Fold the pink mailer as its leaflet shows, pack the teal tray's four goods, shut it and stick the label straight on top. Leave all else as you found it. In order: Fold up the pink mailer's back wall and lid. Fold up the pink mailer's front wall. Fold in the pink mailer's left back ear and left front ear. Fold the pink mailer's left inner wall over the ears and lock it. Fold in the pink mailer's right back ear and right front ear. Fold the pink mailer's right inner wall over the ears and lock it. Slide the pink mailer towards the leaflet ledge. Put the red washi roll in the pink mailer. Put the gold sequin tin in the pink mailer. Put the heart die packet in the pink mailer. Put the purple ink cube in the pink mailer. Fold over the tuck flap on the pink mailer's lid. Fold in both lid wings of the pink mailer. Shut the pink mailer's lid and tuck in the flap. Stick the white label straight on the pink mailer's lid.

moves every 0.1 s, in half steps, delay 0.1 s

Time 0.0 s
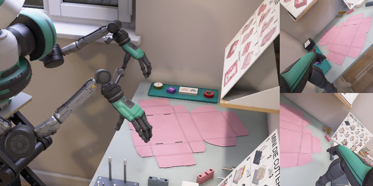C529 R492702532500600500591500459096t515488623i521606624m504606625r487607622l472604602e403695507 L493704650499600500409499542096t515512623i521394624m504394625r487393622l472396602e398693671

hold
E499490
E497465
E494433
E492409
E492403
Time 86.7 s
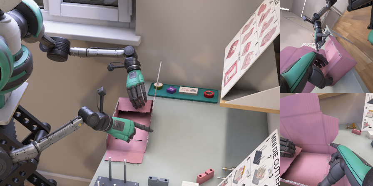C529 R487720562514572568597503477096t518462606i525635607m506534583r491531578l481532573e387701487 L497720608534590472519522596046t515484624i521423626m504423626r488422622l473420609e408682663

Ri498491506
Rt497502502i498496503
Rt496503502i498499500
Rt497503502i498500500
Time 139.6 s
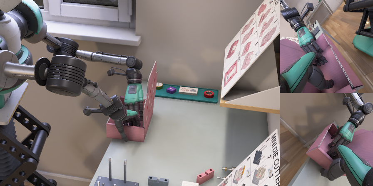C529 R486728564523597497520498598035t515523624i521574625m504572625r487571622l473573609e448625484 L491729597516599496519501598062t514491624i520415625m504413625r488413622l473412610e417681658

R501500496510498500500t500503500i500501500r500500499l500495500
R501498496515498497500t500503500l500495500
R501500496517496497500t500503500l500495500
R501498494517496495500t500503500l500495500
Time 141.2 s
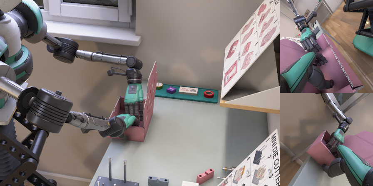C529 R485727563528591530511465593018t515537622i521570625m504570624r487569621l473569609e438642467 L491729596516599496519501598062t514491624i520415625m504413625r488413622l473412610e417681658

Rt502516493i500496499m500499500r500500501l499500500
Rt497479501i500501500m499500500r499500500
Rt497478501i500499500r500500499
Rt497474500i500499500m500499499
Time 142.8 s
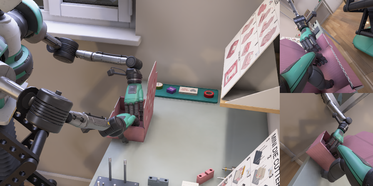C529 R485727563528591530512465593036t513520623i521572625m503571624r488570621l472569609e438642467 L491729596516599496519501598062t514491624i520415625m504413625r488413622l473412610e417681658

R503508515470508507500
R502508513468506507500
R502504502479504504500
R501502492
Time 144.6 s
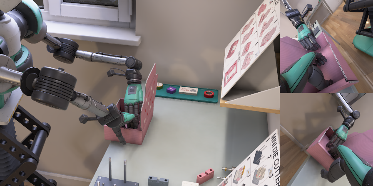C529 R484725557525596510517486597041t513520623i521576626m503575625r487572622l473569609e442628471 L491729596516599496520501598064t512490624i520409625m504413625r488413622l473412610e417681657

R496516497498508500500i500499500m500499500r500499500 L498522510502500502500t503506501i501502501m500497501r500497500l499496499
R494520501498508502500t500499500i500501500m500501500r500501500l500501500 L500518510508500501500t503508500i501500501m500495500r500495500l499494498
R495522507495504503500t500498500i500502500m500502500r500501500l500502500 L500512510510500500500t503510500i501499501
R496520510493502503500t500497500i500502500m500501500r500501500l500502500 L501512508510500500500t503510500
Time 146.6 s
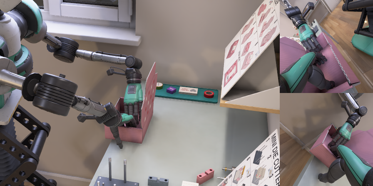C529 R482728559525597504521490597063t515506624i521585625m504584625r488585621l472587609e442633471 L491729597516599499520497598069t515493625i521407625m504410625r488408622l472406608e418680658

R500506512487504504500t505498500i500497501 L504512511
R499504506487502504500t505499500 L504510513t500502500
R497502493t503501500 L503510515t500503500
R497502483t497504500 L505510515t499504500i500504501
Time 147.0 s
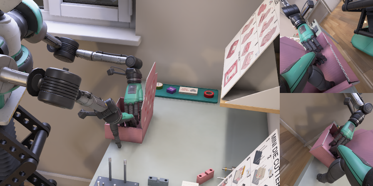C529 R482728560523597497523498597064t520504624i521583626m504584625r488585621l472587609e445630476 L491729597516599500520497598074t516496625i521405625m504408625r488408622l472406608e418680658

R495502481t495505500i500497500m500501500 L505510515i500506501
R498500479m500498500 L505510517t499507499i500508502
R498498479i500492499 L505510519t499509499i500509502
R498496479i500489500m500493499 L505510519t499511498i500510502
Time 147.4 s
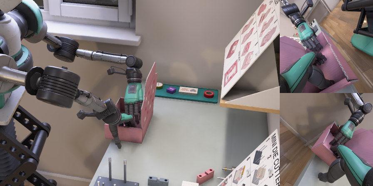C529 R481728557523597497523498597067t516509624i521591625m504590626r488588621l472587609e443628473 L491729598517599500520496598071t515492625i521403625m504408625r488408622l472406608e418680659

R497494481i500487500m500491499r500496500 Lt499514498i500511501
Ri500486500m501490499r500495500 Lt499516497i500511501
R502498490i500486499m501489498r500494500 Lt499519497i501510501
Ri500486499r500494500 Lt500520497i501509501
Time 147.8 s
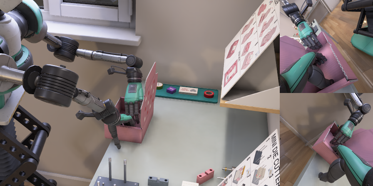C529 R480727555522597497522498597065t515509624i521589625m504589626r488588621l472587609e443627473 L491729599516599500520497598068t515490625i521406625m504408625r488408622l472406608e418680659

Ri499486499m500490498r500494500 Lt499522496
Lt499522496
Ri499487500m500491499 Lt499523495
R503500494t500505500i500495500m500498500r500499500l500498500 Lt499523495
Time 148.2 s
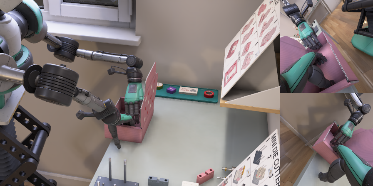C529 R480727556522597496522499597061t515509624i521585625m504585625r488585622l472588609e443626473 L491729598516599498520498598069t515493625i521409626m504408625r488408622l472406608e417680658

R506502501500504498500i500499500m500501500r500501500 Lt499524494
R508502503501504494500t500505500i500499500
R512502502503504492500t500504500i500499500l500499501 Lt500518495i501504500
R516500499503502492500t500504500 Lt500513496i501501500
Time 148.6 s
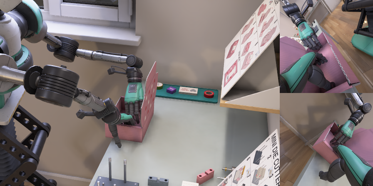C529 R481727557523597495523499597058t515514624i521586625m504587625r488586622l472588608e443628473 L492729599516599499520498598074t515499625i521412626m504408625r488408622l472406608e417680658

R519498497m499500500 Lt500511496i501500500
R518498499501500494500t500503500 Li501498500
R516500501503500494500t499503500l499498500 L502512513t500512496i502497500
R514500502503500494500 Lt499512497i502496500
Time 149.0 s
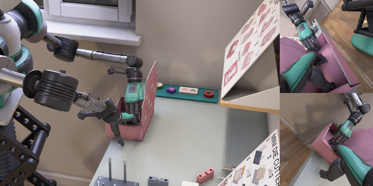C529 R484727557527596496523497597054t516518624i521586625m504587625r488586622l473589609e443630472 L492729599517599500520497598072t516498624i520413625m504408625r488408622l472406608e417680659

R514498502503502494500t500502500m501500500 Li502495500
R511498506501502492500t500502500 Li502493500
R509500506502500490500t500502500 Li502492500
R507500505502498490500t500502500 Li502492500
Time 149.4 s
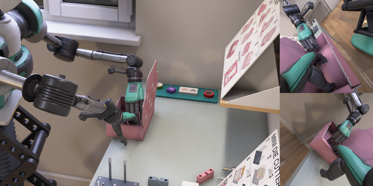C529 R486727558532595497523495597051t515521624i521586625m504587625r488586622l472587609e442635470 L492729600517599500519497598076t516501623i521412625m504408625r488408622l472406608e417680659

R505500507500498490500t500502500 Li502493500
R503500509500500490500t500502500 Lt499508498i501494500
R503500509498500489500t500502500
R501500508497500491500t500502500 Lt499507498
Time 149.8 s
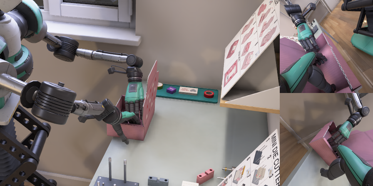C529 R487727559538592497522494597048t515523624i521585625m504587625r488586622l472587609e441638469 L492729600517599500520497598081t515503622i522406625m504408625r488408622l472406608e417680659

R501502508497500491500t500502500 Li501497500
R501502508498500489500t500502500
R501502504498500489500t500502500 Li501498500
R501500504497500491500t500502500 Lt498507498
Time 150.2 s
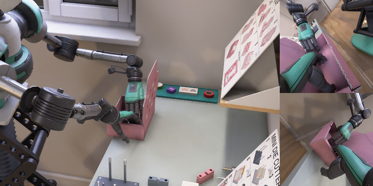C529 R487727561544590496522494597046t515525624i521585625m504587625r488586622l472587609e440642469 L492729600517599500520497598081t515503622i521407626m504408625r488408622l472406608e417680659

Rt500502500
Rt500502500
Rt500502500
Rt500502500
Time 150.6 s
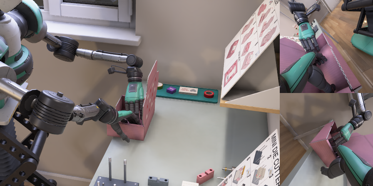C529 R487727561547588495522494597043t516528624i521585625m504587625r488586622l472587609e439644469 L492729600517599500520497598081t515503622i521407626m504408625r488408622l472406608e417680659

Rt499502500 Li500499499
Rt499502500
Rt500502500
R500500500t500502500 Lt499507498
hold
Rt500501500 Li501500501
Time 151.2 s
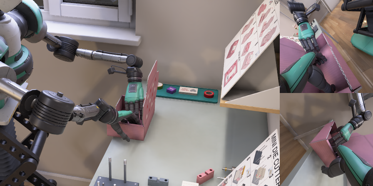C529 R487726561547588495522494597040t515531624i521585625m504587625r488586622l472587609e439644469 L492729600517599500520497598081t514504622i521407625m504408625r488408622l472406608e417680659

R502502500t500501500 Lt499508498
Rt500501500
Rt500501500
R504500501t500497500i500499500l500498501
R510498504499498496500t500503498i500495500m500498500
R513498508497496491500t500499500i500497500m500497500r500497500l500496500
R510498514496498487500t500500501i500494500m500495500r500495500l500496500
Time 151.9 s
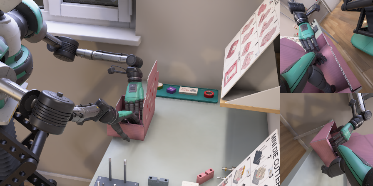C529 R488726561549587495521494598036t515533623i521582625m504586625r488586622l472585609e440644469 L492729600517599500520497598082t514505622i521408625m504408625r488408622l472406608e417680659

R505498515497500483500t500499501i500495500m500495500r500495500l500496500e499518506 Lt499505498
R502500514494500477500t500501500i500495500m500495500r500495500l500495500 Lt499508498
R500500512493500472500t500503500i500495500m500495500r500495500 Lt499505498
R496502510493500470500i500496500m500495500r500495500l500496500 Lt499508498
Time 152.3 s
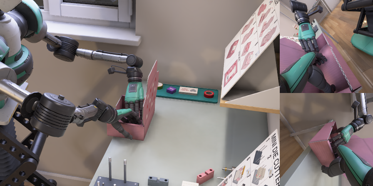C529 R489726564560580492519495598030t515533624i521576625m504580625r488579622l472579609e439649471 L492729600517599500520497598082t514505622i521408625m504408625r488408622l472406608e417680659

R497502508493500470500t500503500i500496500m500495500r500495500l500495500 Lt500505498
R499502506493500472500t500503500i500496500m500495500r500495500l500495500 Lt499508498
R497504504494500475500t500503500i500496500m500495500r500495500l500495500 Lt500506498
R498506502496500479500t500503500i500496500m500495500r500495500l500495500 Lt499509498i501500500
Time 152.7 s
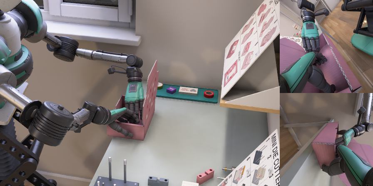C529 R489725565573568489518495598022t515536625i521571625m504574625r488573622l472574609e437655471 L492729600517599500520497598081t514504621i521408625m504408625r488408622l472406608e417680659

R498506502497500485500t500499500i500496500m499495500r500495500l500495500 Lt500506498
Ri500496500m499495500r500495500l500495500 Lt499509498
Ri500496500m500495500r500495500l500495500 Lt500505499
R500506500498498498500i500496500m500495500r500495500l500495500 Lt499508498
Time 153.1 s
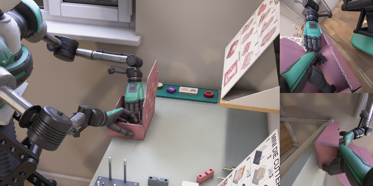C529 R489725565580559488518495598016t515536625i521566625m504567625r488567622l472568609e436659472 L492729600517599500520497598082t514505621i521408625m504408625r488408622l472406608e417680659

Ri500496500m500495500r500495500l500495500 Lt500505499
Ri500496500m500495500r500495500l500495500 Lt499507498i500500501
Ri500496500m500495500r500495500l500495500
Ri500496500m500495500r500495500l500494500
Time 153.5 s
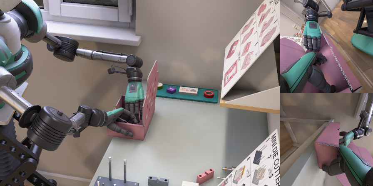C529 R489725565580559489518495598011t515535625i521561625m504561625r488560622l472561609e436658471 L492729600517599500520497598082t514505622i521408625m504408625r488408622l472406608e417680659

Ri500496500m500499500r500499500l500494500 Lt500507498
Rt500502499i500499500m500499499r500498499l500498500 Lt500505498
Rt501510497i500497499m500497499r500497499 Lt500507498
Rt502517494i499493497m500495498r500497499 Lt500505499i501499500
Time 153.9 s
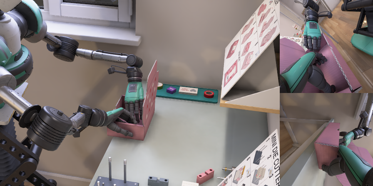C529 R489725565580559489517495598008t515535625i521558626m504559626r488558622l472555609e436658472 L492729600517599500520497598082t514505622i521408626m504408625r488408622l472406608e417680659

R500510500t502520492i499491496m501494497r500496499 Lt500508498
R502516502t502519493 Lt501505498
R502520502i500491497r501496498l500499500 Lt500507498
R500524500i500492497m500495498r501496498
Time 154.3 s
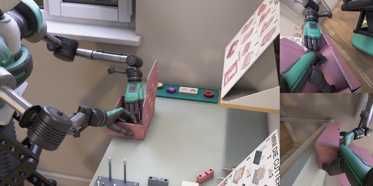C529 R489725565580559489518495598005t515537624i521556624m504557625r487557622l472556609e436659472 L492729600517599500520497598081t514504621i521408626m504408625r488408622l472406608e417679659

R500528500t503520492l501498499 Lt500506499
R500532500r500497499l501499499 Lt500508498
Lt501505498i501499499
R500530498496500497500 Lt500507498
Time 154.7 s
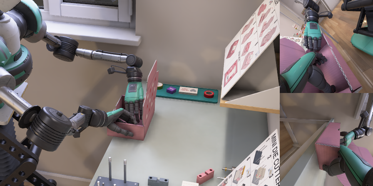C529 R489726566579560489518495598005t513537624i521556624m504557625r488557622l472555609e436659472 L492729600517599500520497598083t514506622i521408626m504408625r488408622l472406608e417679659

Lt501504498
Lt500507498i502499500
Lt501504499
Lt500508498
Lt500504499
Lt500507498i502499501
R502526500490500496500 Lt500504499
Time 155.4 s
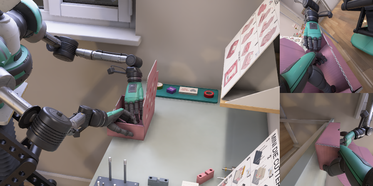C529 R489726566579560489518495598004t512537624i521556624m504557625r487557622l471555609e436659472 L492729600517599500520496598083t514506621i521408625m504408625r488408622l472406608e417680659

R502524500484498497500e513496519 Lt500507498i502498501
R502528500482498499500 Lt500504498
R502532500486498498500 Lt500507498
R502532500490500498500 Lt500505499
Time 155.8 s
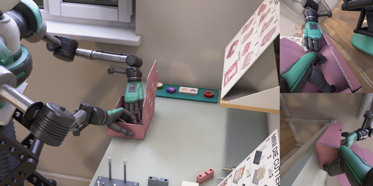C529 R489726566578561485517501598004t512537624i521556624m504556625r487556621l472555609e438657474 L492729600517599500519497598081t515505621i521408626m504408625r488408622l472406608e417680659

Lt500508499
Lt500505499
R502530498 Lt500506498
hold
Li501497499
Lt500504498
R502524498497498493500t507526489i499489496m500494498r500498499 Lt500507498
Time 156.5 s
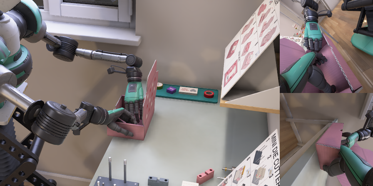C529 R489726566577561484518503598005t511536624i521556624m504556624r487556621l472555609e439656475 L492729600517599500519497598082t515506621i521408626m504408625r488408622l472406608e417680659

R502516498501498492500t507528488r500497499 Lt500505499
R502510498508500499500 L503506505t500508499
R505502497515500509500i500488495m501494497 L502498500t500504499
R507498497515500519500r501497499 L501480496t500506498
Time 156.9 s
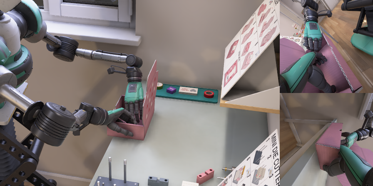C529 R489726566577562486518500598004t511537624i520556624m504556625r487556621l472555609e438657474 L492729600517599501519496598083t515506622i521408625m504408625r488408622l472406608e417680659

R509496497512500524500 L499458494i501498500
R507498497507500519500 L493434495t500502499i500501500
L483420503t500493503i499502500
R500504498501500504500 L479414515500496500500t500490504
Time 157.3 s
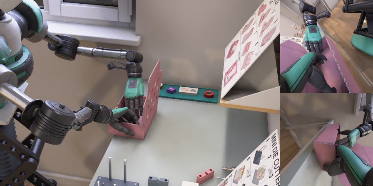C529 R489725566568573491518495598004t512538624i522557625m504556625r488556621l473555609e438653471 L491721599517599502519495598089t515511620i522406625m504408625r488408622l472406608e418678660

L481416525498492502500t500490503
R502502490 L490436547493476505500
R504504474 L501462573488458508500
R507504461 L510482591484444509500
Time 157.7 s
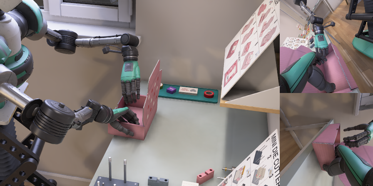C529 R489725565567574491518495598004t512538624i522557625m504556625r488556621l473555609e438653471 L488705604516599501512497599077t515500624i521407625m504408625r488408622l472406608e416673667

R507504450500498502500e482484466 L516486596484438509500
R507504450e482482466 L512490573489452506500
R506504452e481486468 L506494538493476503500
R506504467e487494480
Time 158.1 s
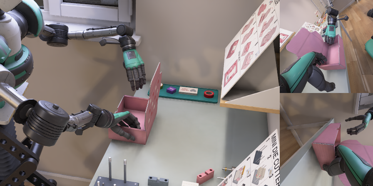C529 R491725557567573492517495598004t512538624i522557625m504557625r488556621l473555609e435650465 L490702621511599496474506596077t515499624i521407625m504408625r488408622l472406608e405669675

Re494496489
Rt505526489i498486494l502499500
L500502500
hold
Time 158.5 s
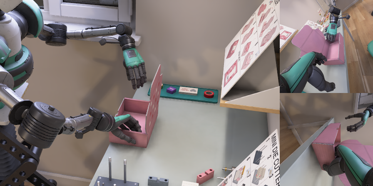C529 R491726553567573492517495598004t512538624i521557625m504556625r488556621l473555609e433650462 L490702622510599495472507596077t515499624i521407625m504408625r488408622l472406608e404669676

hold
hold
R500502498
Rl499499499 L500502498
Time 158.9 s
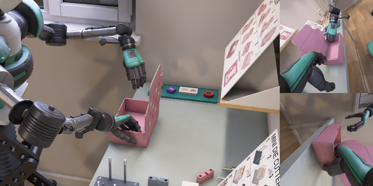C529 R491726553567574492517495598004t512538624i519557625m504556625r488556621l474555609e433650462 L490702622510599495472507596077t515499624i521407625m504408625r488408622l472406608e404669676

hold
hold
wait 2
B505499500
B512496500
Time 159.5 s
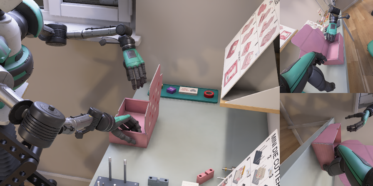C529 R491726553567574492517495598004t512538624i519557625m504556625r488556621l473555608e433650462 L490702622510599495472507596077t515499624i521407625m504408625r488408622l472406608e404670676

R502502498 B521494499
B528492499
B535490499
B538488499
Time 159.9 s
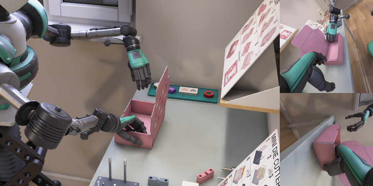C529 R498726551567574492518495598004t512538624i519557625m504556625r488556621l473555608e440650460 L497702620511599495472508596077t515499624i521407625m504408625r488408622l472406608e411670674

B540488499
B540489499
B538489499
B533490499
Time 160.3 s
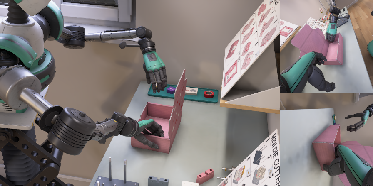C529 R514726545567574491518495598004t512538624i519557625m504556625r488556621l473555608e455649455 L513702614510599495472507596077t515499624i521407625m504408625r488408622l472406608e427670669

B528492499
B521494500
B513496500
hold
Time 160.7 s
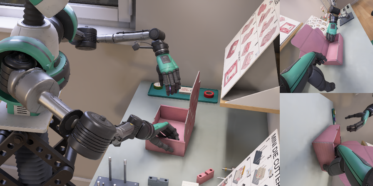C529 R526726541567574491518495598004t512538624i519557625m504556625r488556621l473555608e467649451 L525702610510599495473507596077t515499624i521407625m504408625r488408622l472406608e439670665

hold
hold
hold
hold
